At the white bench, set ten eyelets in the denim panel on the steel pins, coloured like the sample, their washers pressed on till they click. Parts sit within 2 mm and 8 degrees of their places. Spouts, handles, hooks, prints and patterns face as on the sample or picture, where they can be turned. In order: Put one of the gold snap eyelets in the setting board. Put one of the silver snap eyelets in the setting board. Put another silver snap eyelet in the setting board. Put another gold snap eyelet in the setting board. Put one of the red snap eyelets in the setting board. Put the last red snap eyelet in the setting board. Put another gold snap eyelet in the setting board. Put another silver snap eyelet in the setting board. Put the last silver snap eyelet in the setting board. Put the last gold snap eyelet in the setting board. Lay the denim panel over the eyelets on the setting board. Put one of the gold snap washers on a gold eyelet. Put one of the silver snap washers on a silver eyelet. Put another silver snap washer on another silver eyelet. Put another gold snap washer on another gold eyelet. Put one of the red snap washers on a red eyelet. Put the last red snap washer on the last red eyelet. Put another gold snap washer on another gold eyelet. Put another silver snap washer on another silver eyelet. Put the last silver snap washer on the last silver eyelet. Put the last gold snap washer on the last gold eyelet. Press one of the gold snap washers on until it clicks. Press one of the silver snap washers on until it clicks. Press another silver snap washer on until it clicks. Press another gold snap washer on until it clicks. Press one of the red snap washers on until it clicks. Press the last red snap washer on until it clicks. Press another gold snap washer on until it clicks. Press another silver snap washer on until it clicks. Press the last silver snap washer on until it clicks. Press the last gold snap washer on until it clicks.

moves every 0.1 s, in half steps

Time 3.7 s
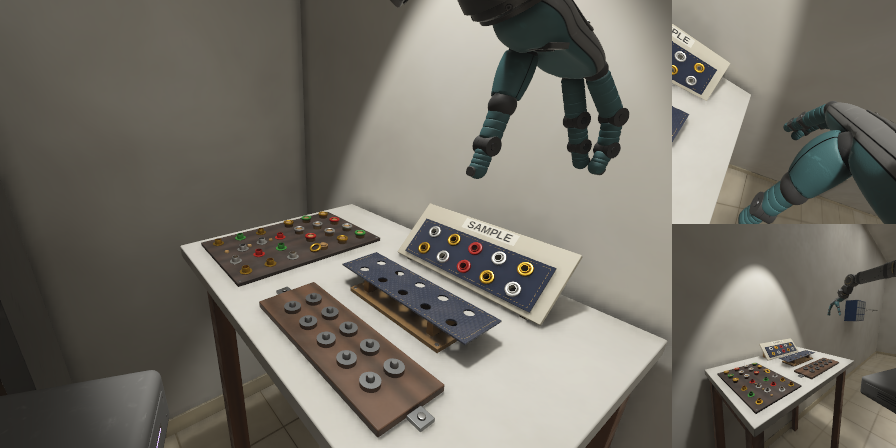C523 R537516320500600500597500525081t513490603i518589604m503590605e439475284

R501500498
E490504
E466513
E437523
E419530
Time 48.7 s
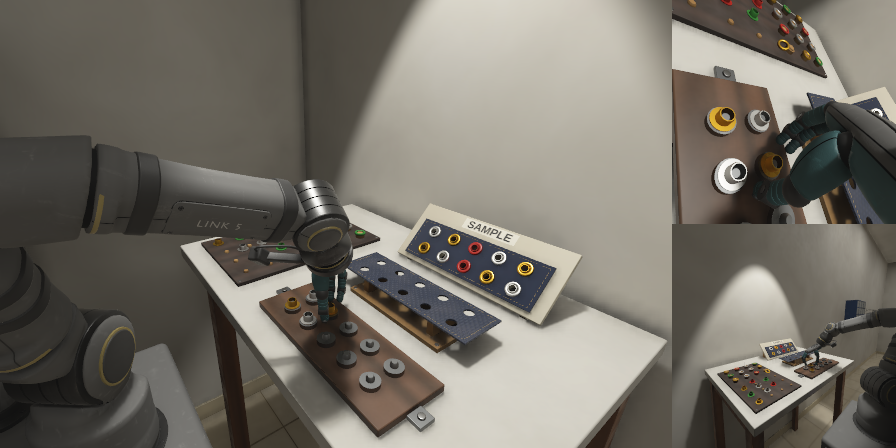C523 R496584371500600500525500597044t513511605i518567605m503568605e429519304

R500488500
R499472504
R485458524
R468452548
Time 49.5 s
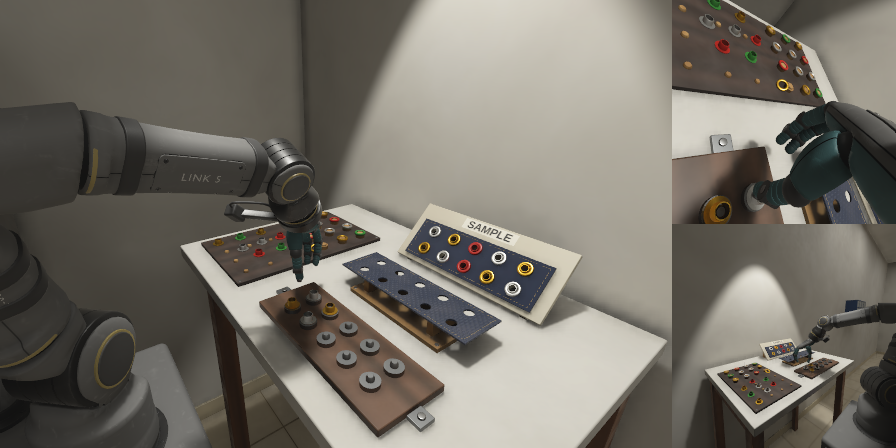C523 R484576388500600499525501597044t513511605i518567605m503567605e426517308

R415498619
R415500619
R416502620
R418504618
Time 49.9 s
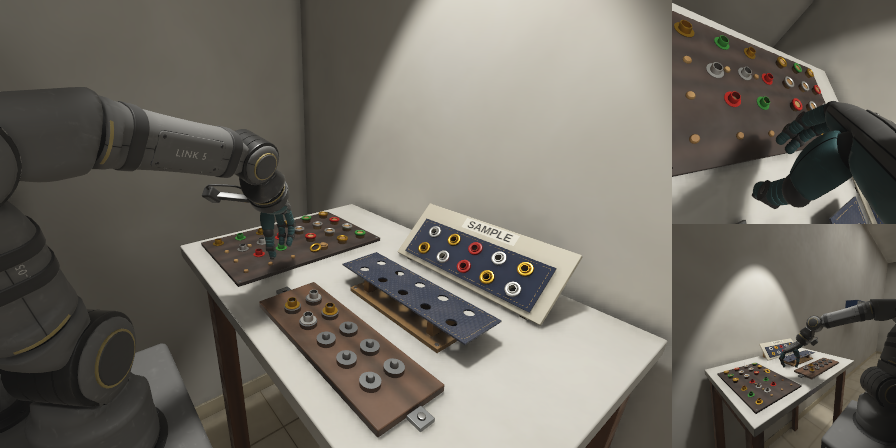C523 R471575408500600499525501597044t513511605i518567605m503567605e425514316

R421510613
R425518604
R444530578
R465538549
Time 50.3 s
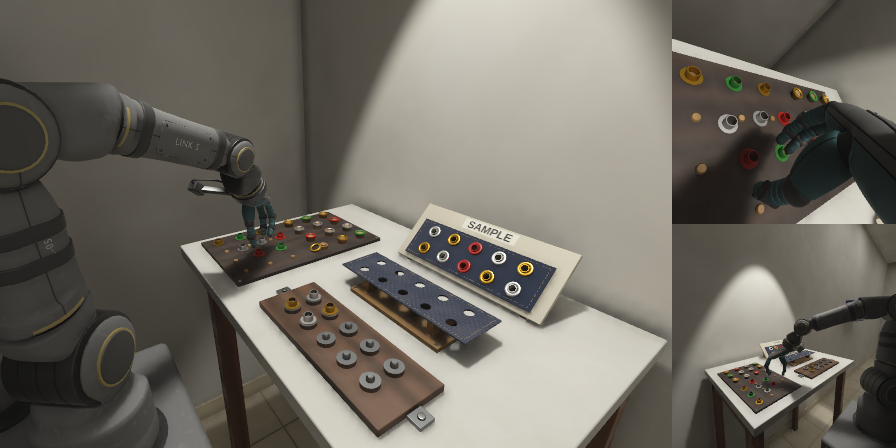C523 R459579424500600499525501597044t513511605i518567605m503567605e426512327

R484532523
hold
hold
hold
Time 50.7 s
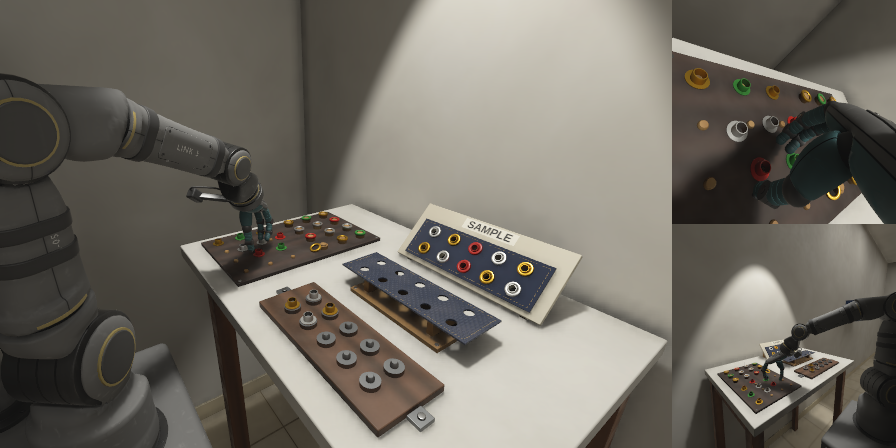C523 R458582425500600500525501597044t513511605i518567605m503567605e426511331

hold
R506512499t500503500i499498500m500497500
R506524499503500500500t500509500i499492500m500492500
R506530499t500512500i500488500m500488500
R504526498t500512500i500489500m500488500
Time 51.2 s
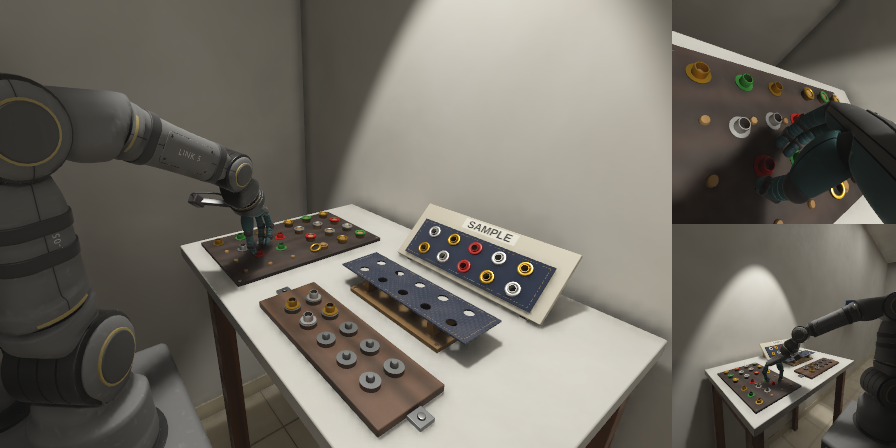C523 R458585425500600500524500597030t513518605i518560605m503560605e426511331

R503518500t500511500i500489500m500488500
R503510500t500501500i500499500m500499500
Rt500506498i500496499m500498499
Rt500504500i500496500m500497500
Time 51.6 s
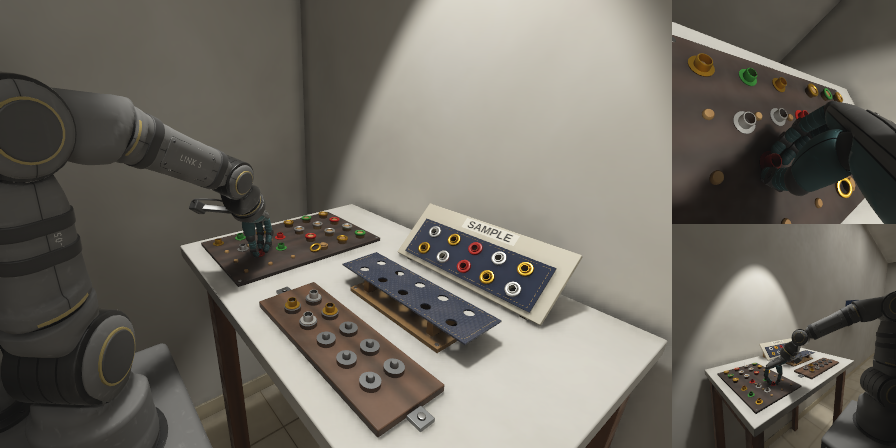C523 R458587425500600501525499597014t513526604i518553605m503553605e426511332

Rt500502500i500498500m500498500
R501498498t501505498i500497499m500498499
R501492498t501506498
R501482498t501507498i500495499m500497499
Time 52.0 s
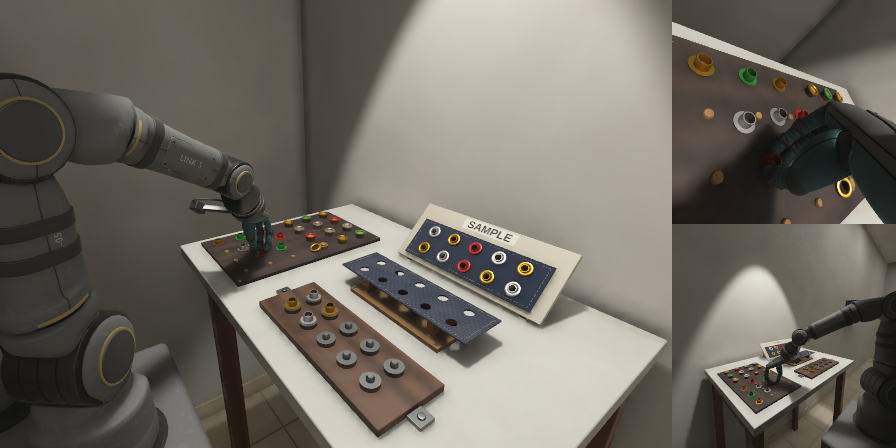C523 R458587425500600501525499597011t513528604i518552605m503551605e426511332

R504464495t500504499i500496499
R511448485
R525442454
R542446424e499512426
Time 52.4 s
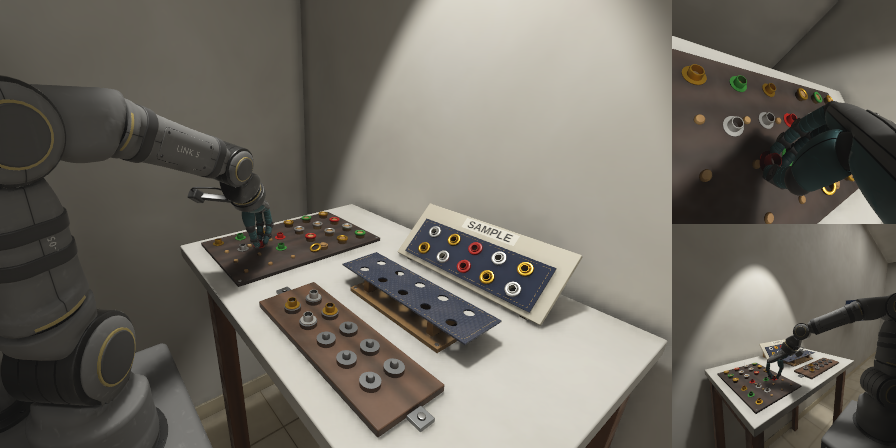C523 R460580423500600501525499597009t512529604i518552605m503548604e426511328

R558462396t501504499e500518411
R565478382t501505499
R567490376i499495499
R568496374t502506499
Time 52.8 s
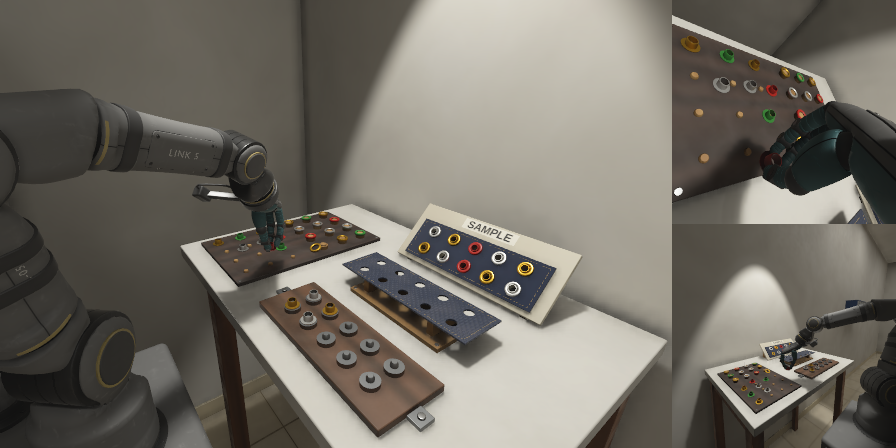C523 R469575406500600501525499597009t512529604i518552605m503548604e425515313

R568500371
R569502373
R569502373i500494498
R569502373
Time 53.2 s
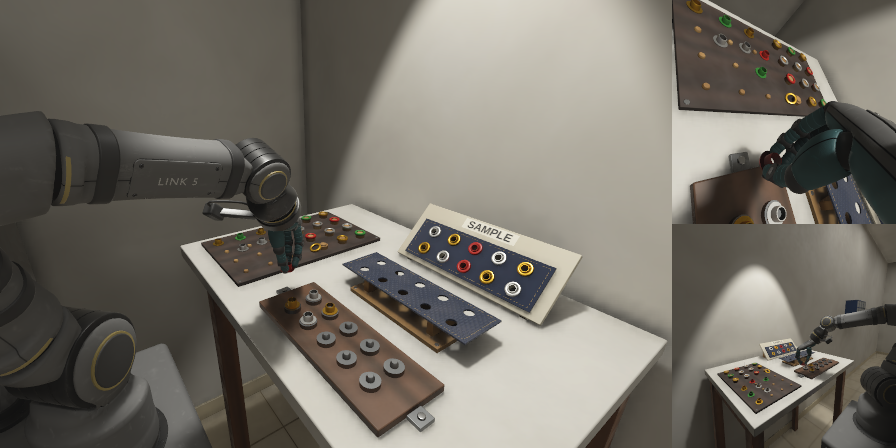C523 R480575385500600501524499597009t513529604i518552606m503548604e423520302

R571502371e494528457
R568504374
R564512384
R555520399
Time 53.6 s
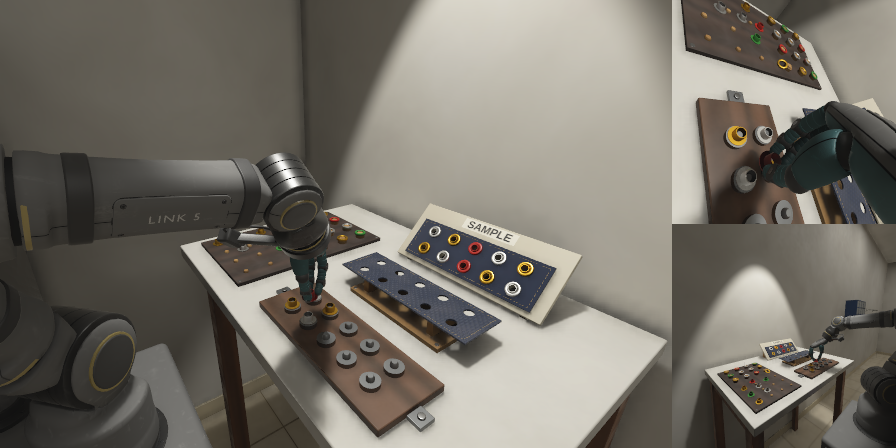C523 R491576365500600502524498597009t513529604i518552605m503548604e422524296

R540528430
R525532459
R512524484
R505514494
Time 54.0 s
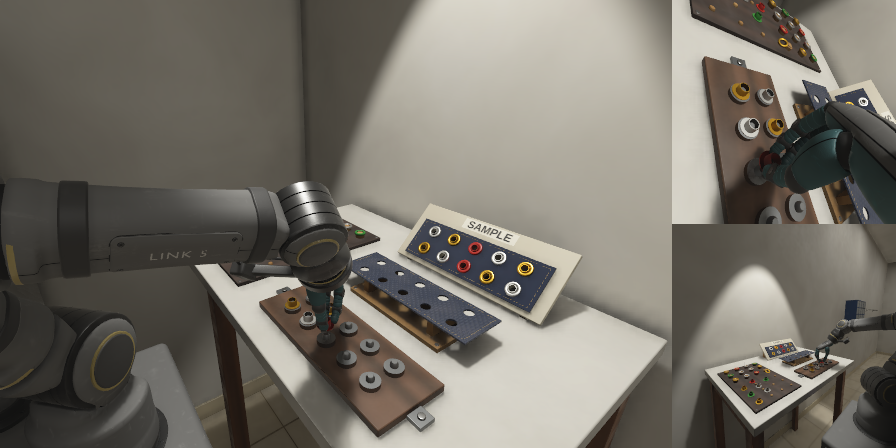C523 R496580356500600501524499597009t513529604i518552605m503548604e423526294

R501504498498500499500
hold
R502500501
hold
hold
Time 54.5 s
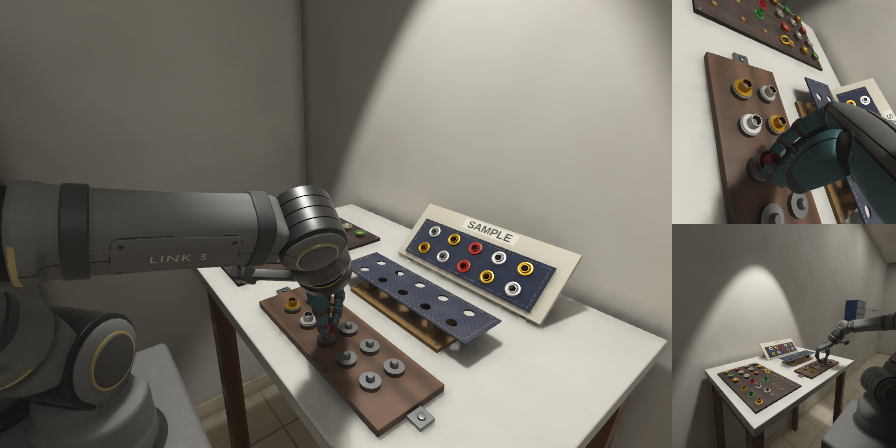C523 R496581356500600501524499597009t513529604i518552605m503548604e423526294

R503504500
R503506500
R503510500
R502512501
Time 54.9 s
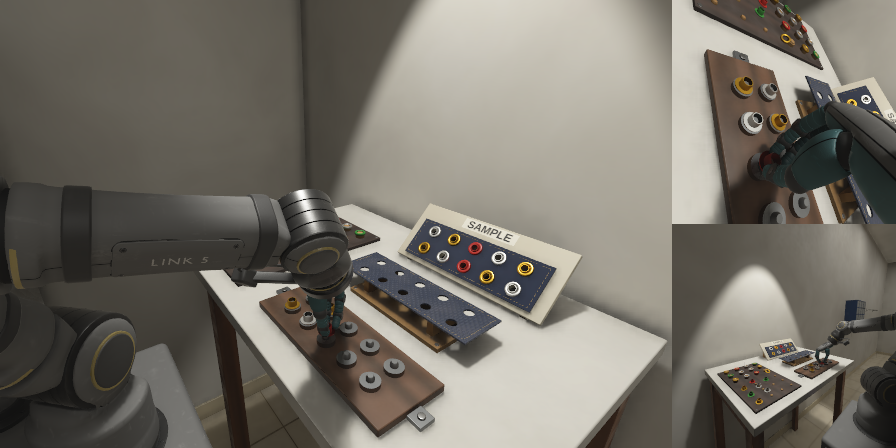C523 R496582355500600501524499597009t513529604i518552605m503548604e423526294

R500516500
R500516500
R500512500
hold
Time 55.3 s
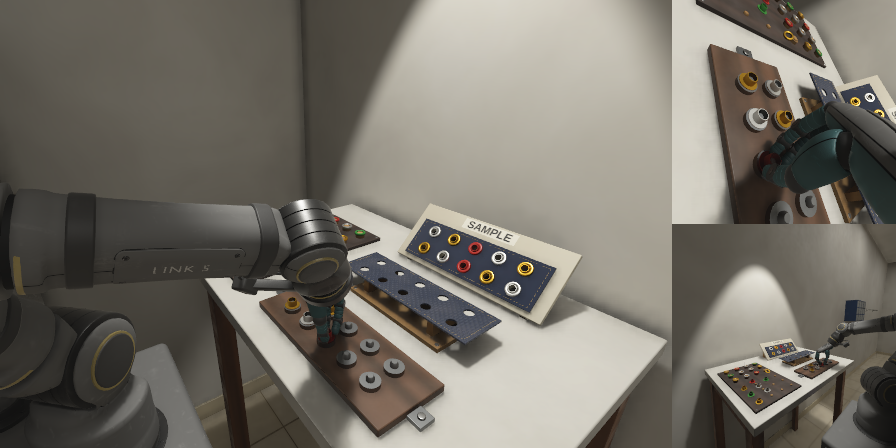C523 R496584355500600501524499597009t513529604i518551605m503548604e424526294

hold
Rt501504499i499496499
Rt500502500i500499500
Rt500499500i500501500m500501500
Rt500499500i500502500m500502500
Rt500498500i500503500m500503500
Rt500497500i500503500m500503500
Rt500494500i500506500m500507501
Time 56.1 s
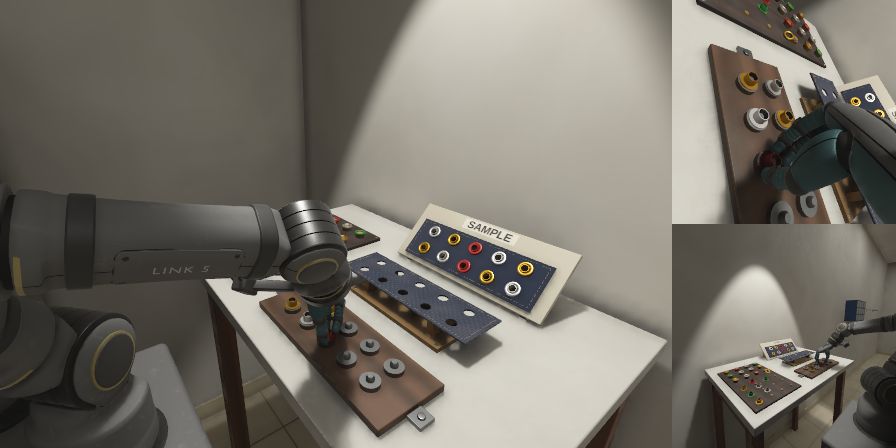C523 R496584355500600501524499597015t513526605i518554605m503550604e424526294

Rt500487499i500513500m500515501
Rt500486500i500514500m500520501
Rt500490500i500508500m500512500
Rm500504500
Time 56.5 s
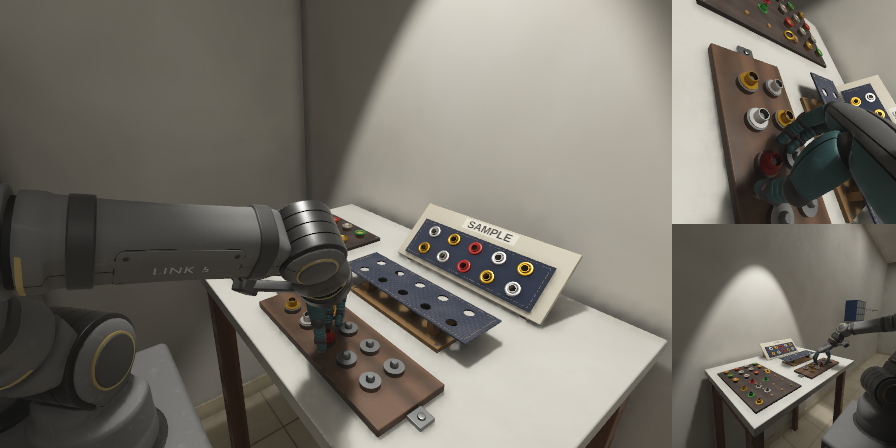C523 R496585355500600501524499597044t513512605i518567605m503568605e424526294

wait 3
R502498501
R502488501
R499474504
R494460523
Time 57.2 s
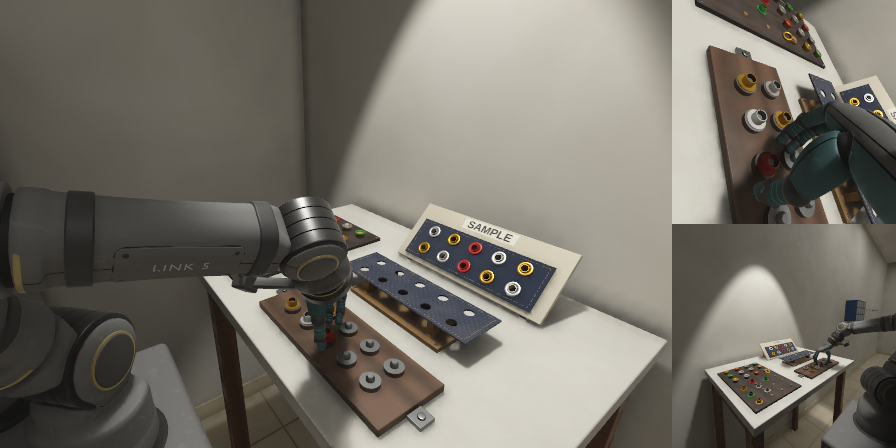C523 R496583355500600501524499597044t513511605i518567605m503567605e423526294

R485452548
R475458583
R468470610
R461484627
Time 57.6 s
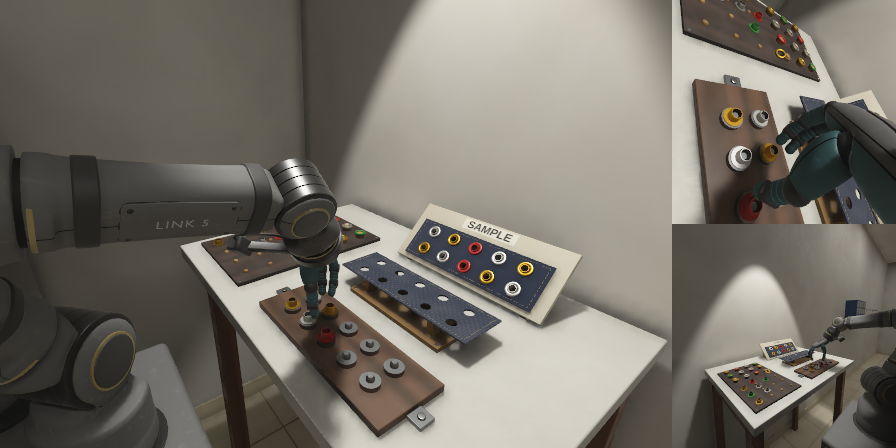C523 R492576366501600500524500597044t513511605i518567605m503567605e423523298

R459494633
R456498633
R456500633e526470563
R456500633
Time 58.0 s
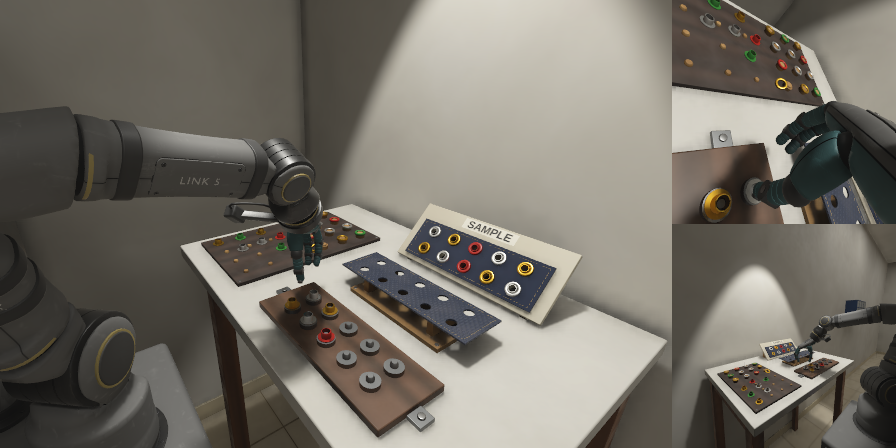C523 R486575387500600500524500597044t513511605i518567605m503567605e427517307

R456500636
R457500634502500501500
R457500634
R457500634
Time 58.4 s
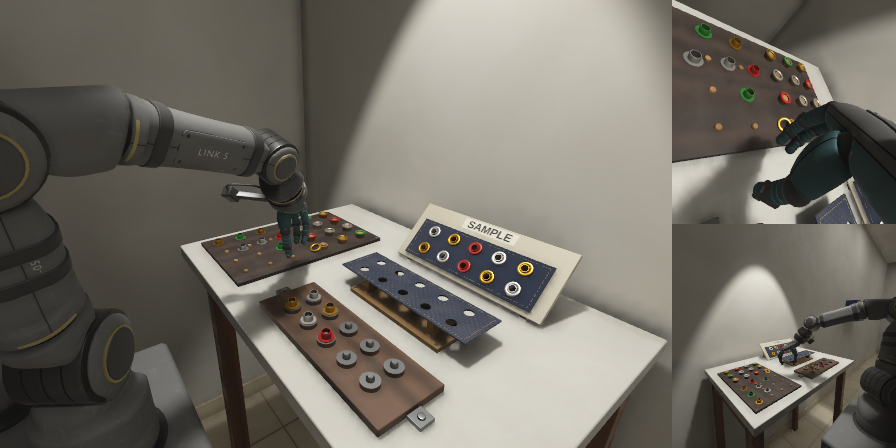C523 R478575409500600500524500597044t513511605i518567605m503567605e429513321

R457500634
R457502634
R457504632
R459510626
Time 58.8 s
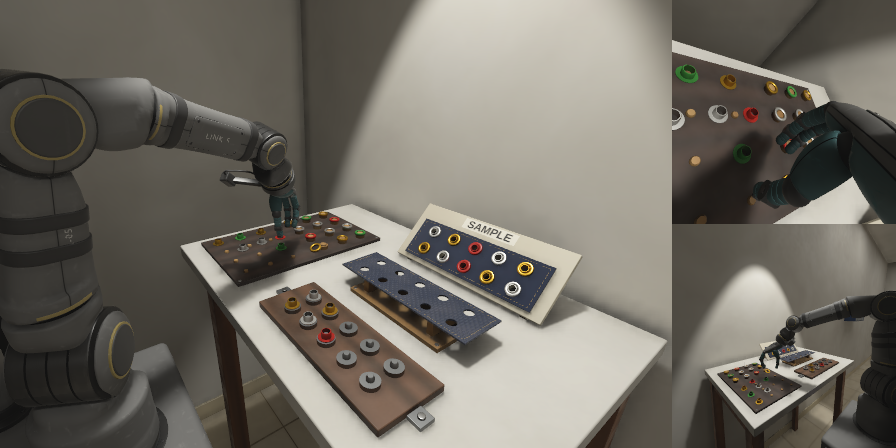C523 R471575431500600500525500597044t513511605i518567605m503567605e428511340

R463520614
R474532585
R484538553500500500500
R495530524
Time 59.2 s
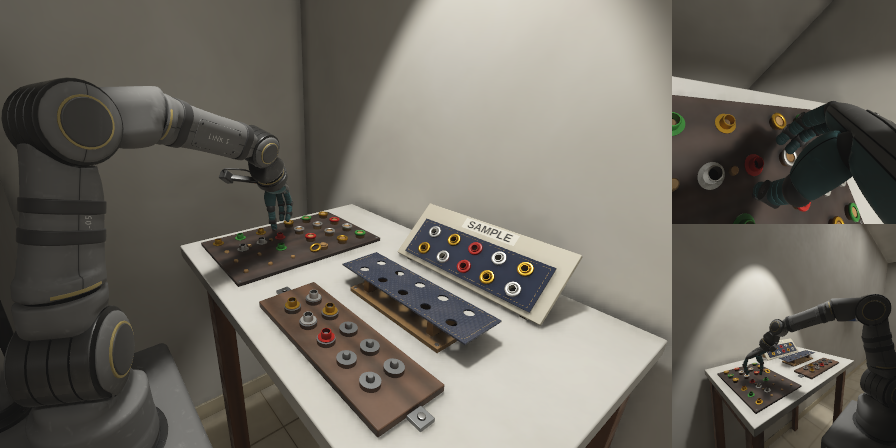C523 R466580446500600500525500597044t513511605i518567605m503567605e425514354

hold
hold
hold
R501500498
hold
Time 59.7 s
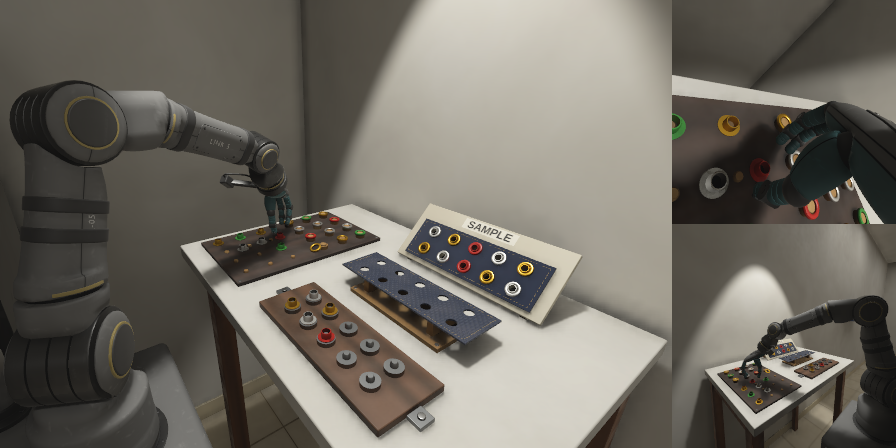C523 R466582447500600500525500597044t513511605i518567605m503567605e425514356

R501506498t500507500i500494500m500495500
R504518498t500512500i500489500m500489500
R505528496t500513500i500488500m500488500
R505530496t500512500i500488500m500488500
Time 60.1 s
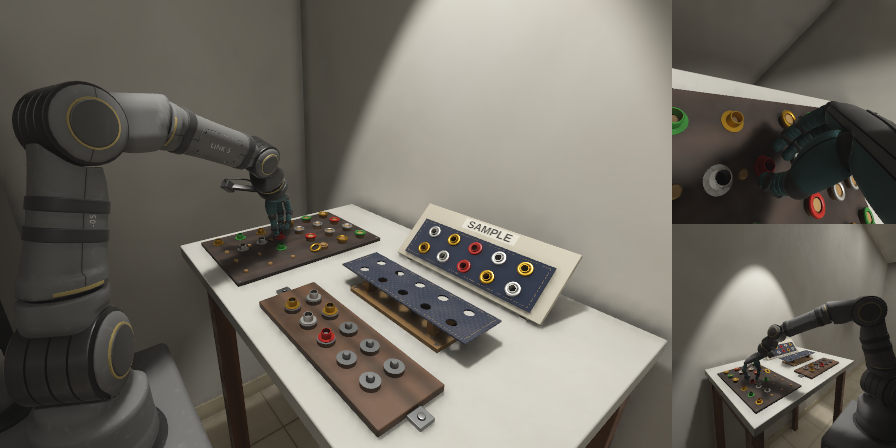C523 R466585447500600500525500597022t513523605i518556606m503556605e425515356

R502524497503500500500t500502500i500497500m500499500
Rt501506499i500496499m500498500
Rt500504500i500495500m500496500
R503500500500500500500t500505500
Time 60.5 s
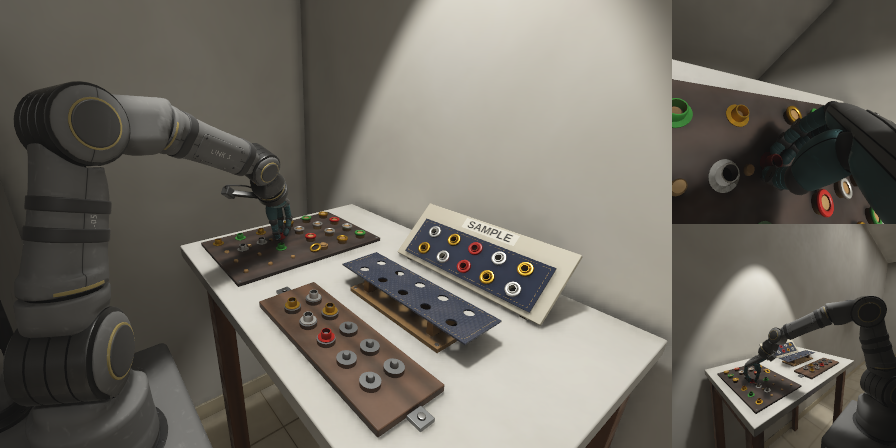C523 R466587447500600501524499597012t513527605i518551606m503552605e426515357

Rt500499500i500501500m500495500
Rt500504498i499498498m500500499
R501498498t501508497i499496498m501500499
R501488498t501507498i500497499
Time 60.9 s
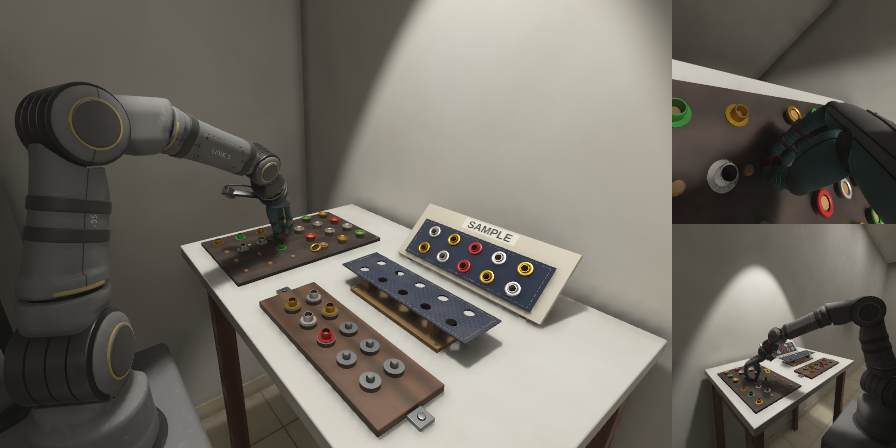C523 R466587447500600500524500597011t513528604i517551605m503552605e426515357

R504472495t500505499
R505452489i500496499m500498499
R516442467
R528442434
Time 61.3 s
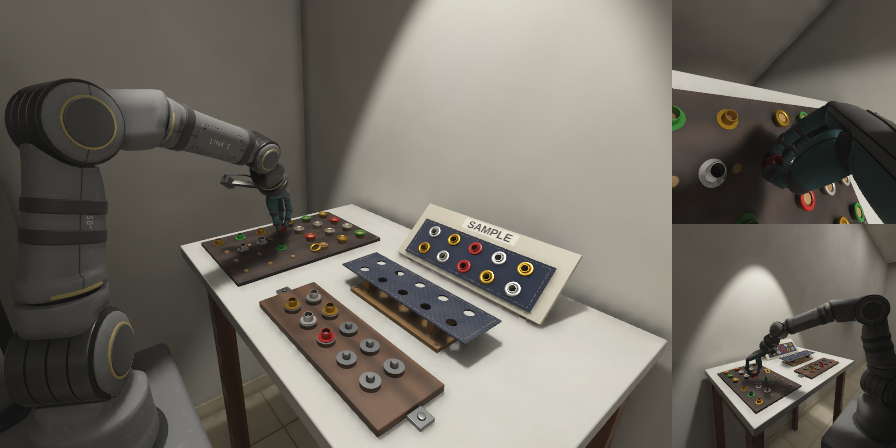C523 R467580445500600501524499597010t512529604i518551605m504551605e426514354

R544454401
R553470378
R557486369t501505499i500496499
R560494366e518500397
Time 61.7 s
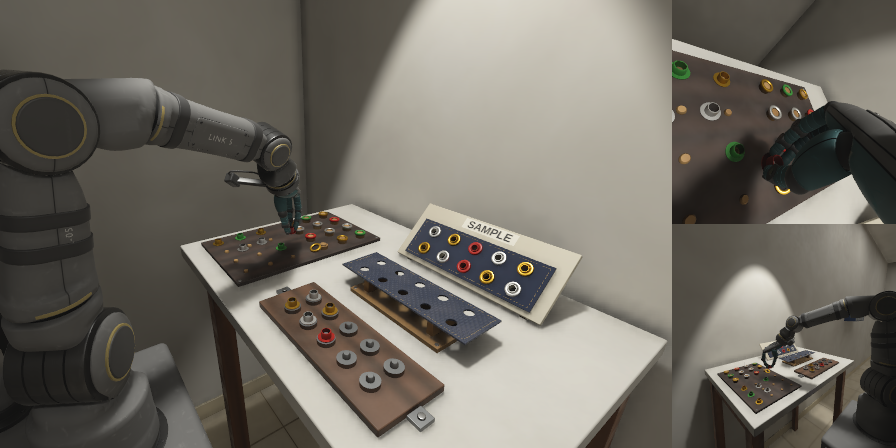C523 R476575426500600501524499597010t512529604i518551605m504551605e428511339

R560498366t501506499i500495499
R560500366t501506498
R561502364m500498500
R561502364t501506498i499495498
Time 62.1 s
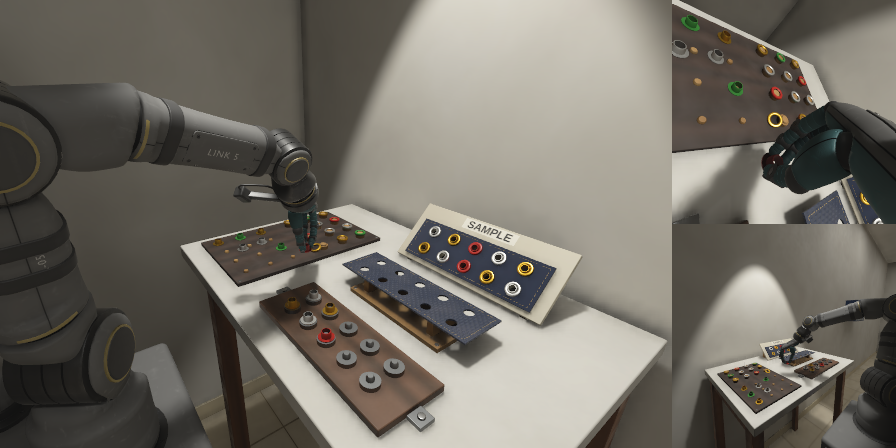C523 R485575404500600501524499597009t513529604i518550606m504551605e430513323

R558502364
R558500364
R558502364e496522440
R560502366e499522447
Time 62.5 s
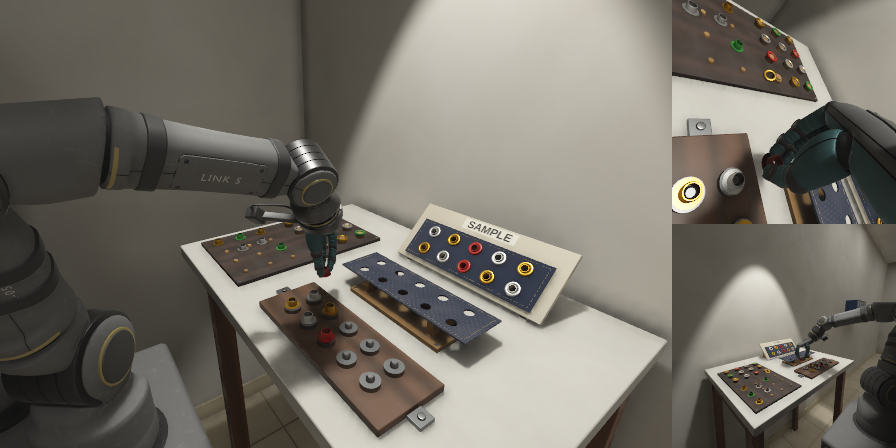C523 R495575382500600501524499597009t513529604i518550605m504551605e429516311

R558508372
R552514383
R542524407
R526532440
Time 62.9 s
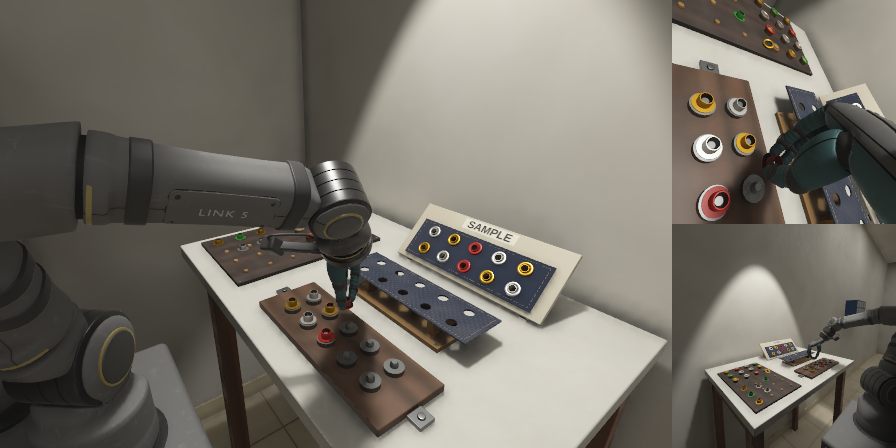C523 R503578364500600501524499597009t513529604i518550605m504551605e429519304

R514530471
R505520489
hold
hold
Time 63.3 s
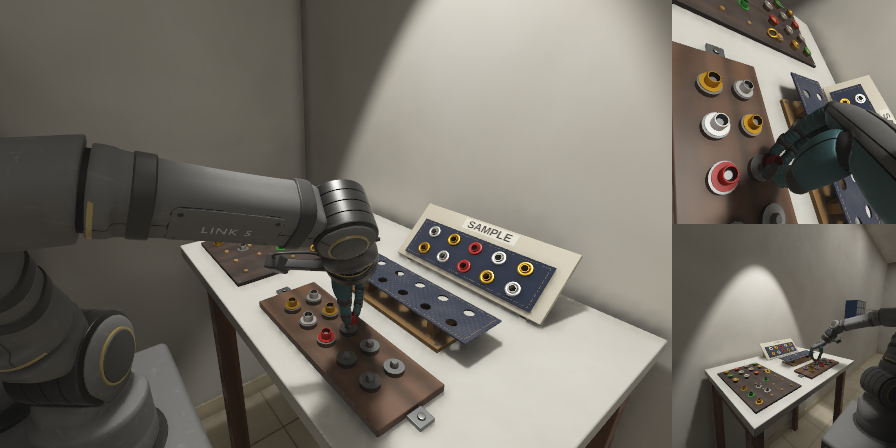C523 R504581361500600501524499597009t513529604i518550605m504551605e430520303

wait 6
R499502502
R497506500
R497508500
R500512500
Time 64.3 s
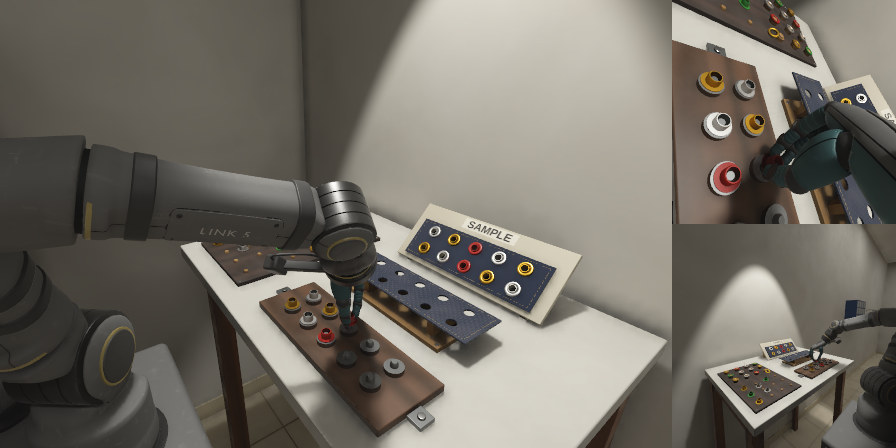C523 R503582361500600501524499597009t513529604i518550605m504551605e430520303

R502514501
R502516501
hold
R500508500
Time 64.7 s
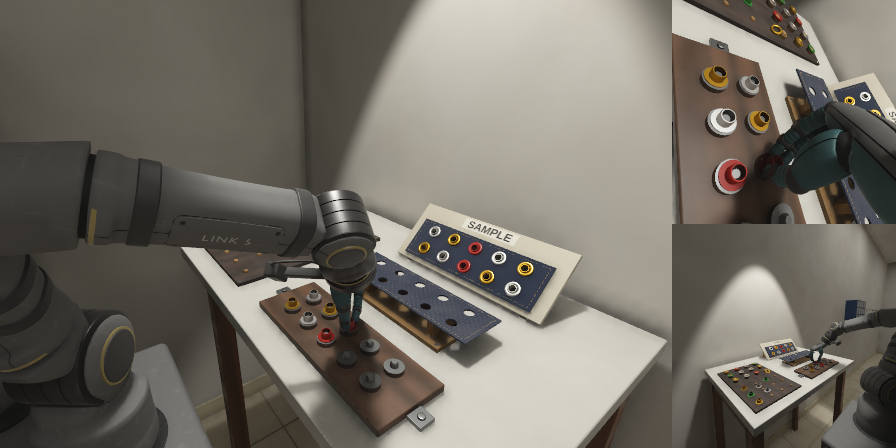C523 R503584361500600501524499597009t513529604i518550605m504550605e431520303

hold
hold
hold
Rt500503499i500498499
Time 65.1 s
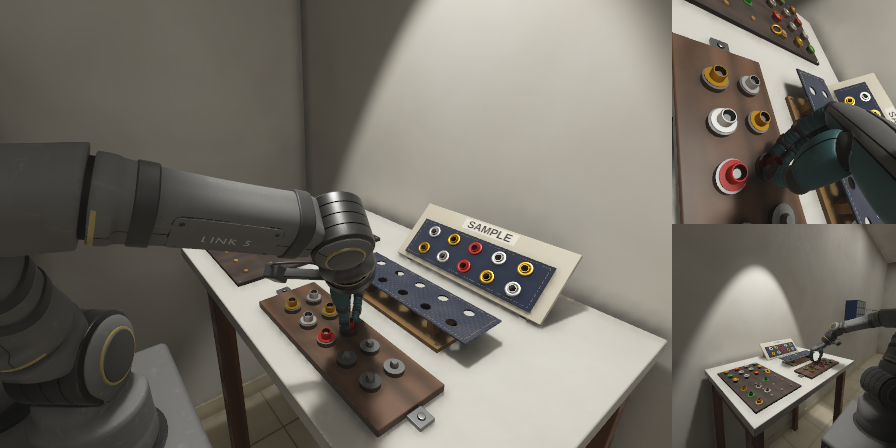C523 R503584361500600501524499597009t513529604i518550605m504550605e431520303

Rt500501500i500500501m500500501
Rt500499500i500501500m500501500
Rt500499500i500502500m500502500
Rt500498499i500503499m500503500
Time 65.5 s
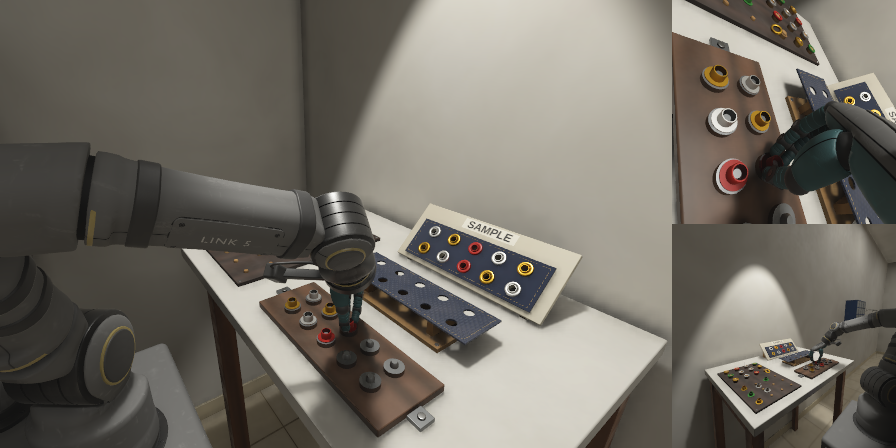C523 R503584361500600501524499597012t512527604i518552605m504550604e431520303

Rt500497500i500503500m500504501
Rt500491500i500508500m500511501
Rt500486501i500513501m500519501
Rt500488500i500512500m500521500
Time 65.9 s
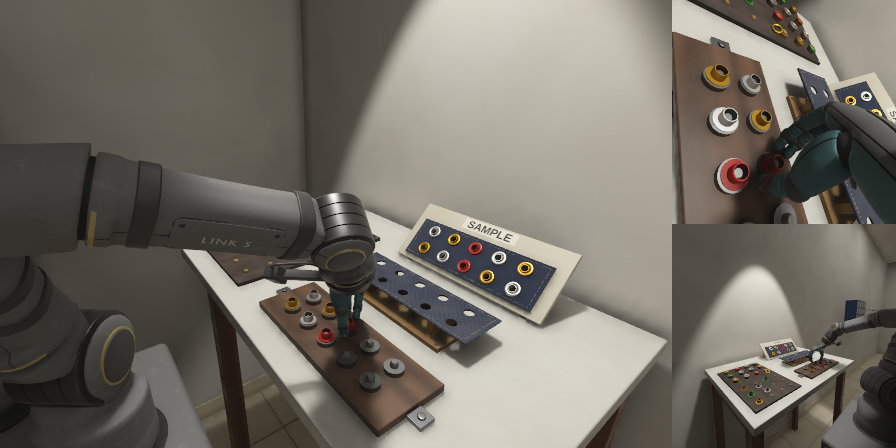C523 R503585361500600501524499597034t512517605i518562606m504564605e431520303

Rm500509500
Rm500501500
Rm500497500
Rm500497500
hold
R502492501
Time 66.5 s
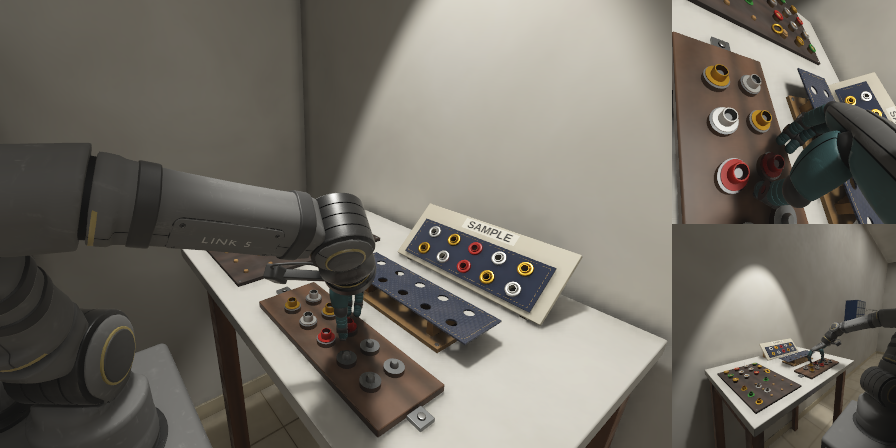C523 R503585361500600501524499597043t512512604i518567605m504567605e431520303

R502478501
R491464513
R471452533
R446454562
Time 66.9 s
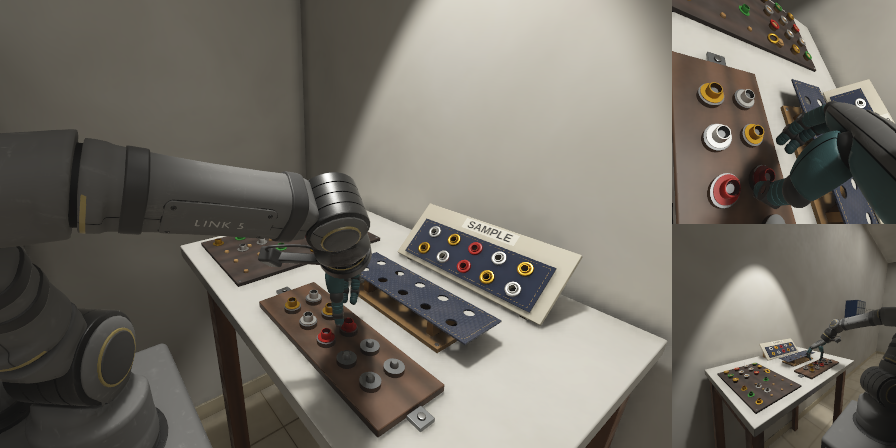C523 R501579364500600501524499597043t512512604i518567605m504567605e429519304

R424466586
R410480601
R403492608
R400498608
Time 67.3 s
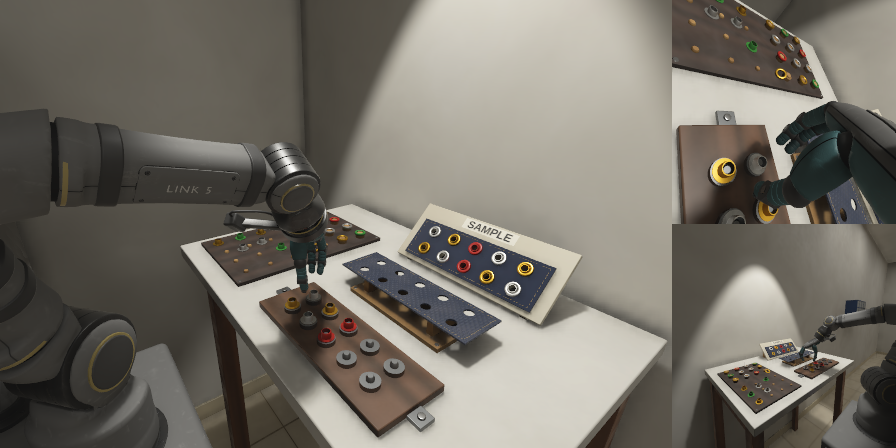C523 R486575380501600500525500597043t512512604i518567605m504567605e423518305

R399500610
R399500610
R401500611
R401500611
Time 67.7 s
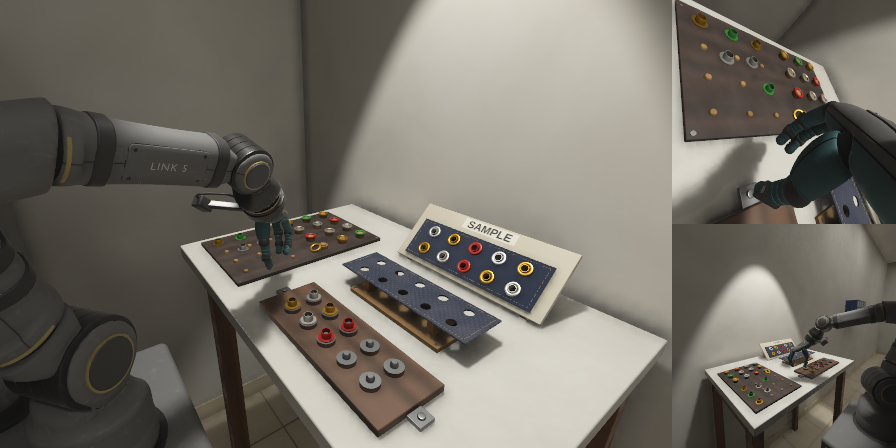C523 R470575398501600500525500597043t512512604i518567605m504567605e420517309

R399500610
R398500611
R398500611
R399500612
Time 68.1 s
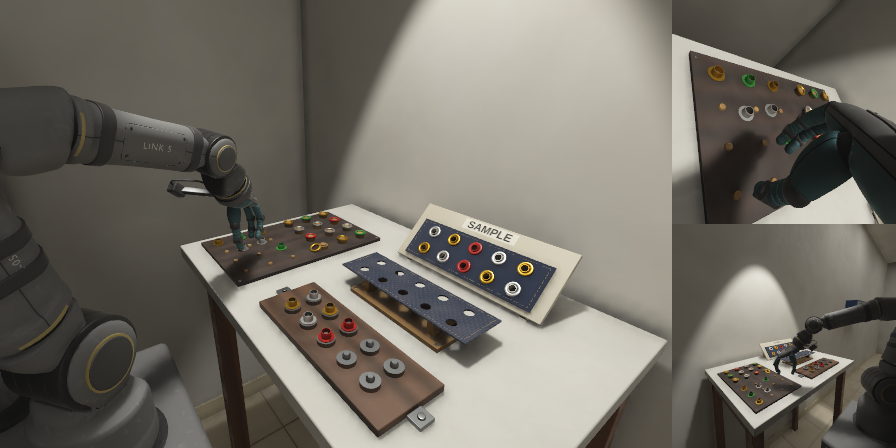C523 R454575415501600500525500597043t512512604i518567605m504567605e420514317

R399500612500500503500
R402504609
R405512604
R421524586
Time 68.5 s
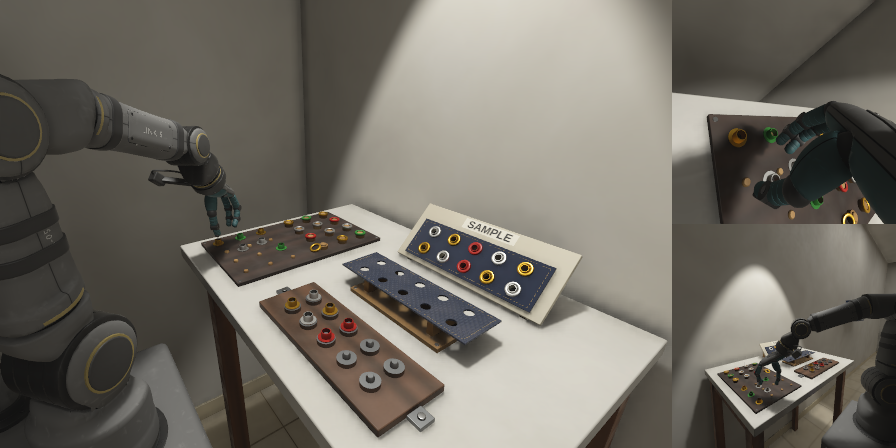C523 R438576433500600499525501597043t512512604i518567605m504567605e421511330

R445536559
R471536533
R488524513
hold
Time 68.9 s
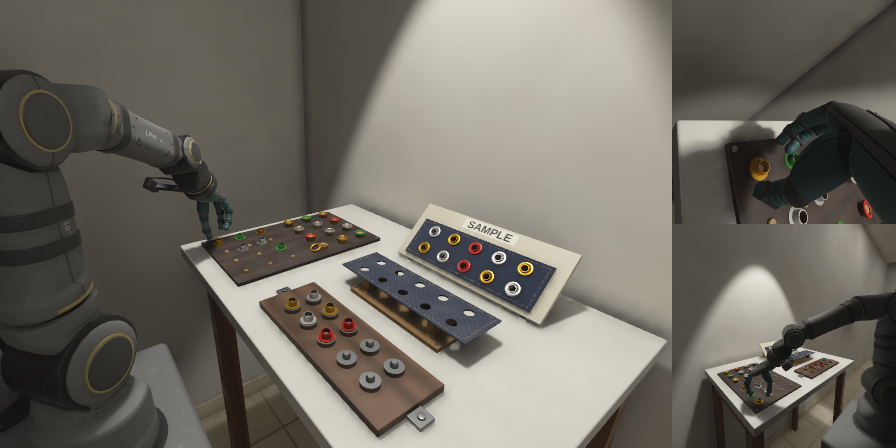C523 R432582439500600500525501597043t512512604i518567605m504567605e422511338

hold
hold
R503500500
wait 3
R504500498
hold
hold
